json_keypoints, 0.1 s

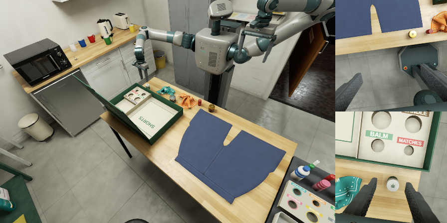R 475 -441 133, 7 0 -100, 0 -100 0, 62. L 270 349 482, 0 0 -100, 0 -100 0, 128. Base. Camera 1166 576 978, -45 -50 -74, -66 75 -11
{"right": {"points": [466.8, -441.7, 252.4, 475.3, -400.4, 132.7, 475.2, -482.5, 132.6]}, "left": {"points": [270.4, 349.3, 602.2, 270.3, 275.2, 482.2, 270.2, 423.2, 482.1]}, "base": [0.0, 0.0, 0.000]}

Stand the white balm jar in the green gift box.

{"right": {"points": [452.9, -451.2, 213.3, 453.5, -409.9, 93.4, 453.3, -491.9, 93.2]}, "left": {"points": [270.5, 349.4, 602.0, 270.4, 275.2, 482.2, 270.3, 423.2, 481.9]}, "base": [0.1, 0.2, 0.000]}
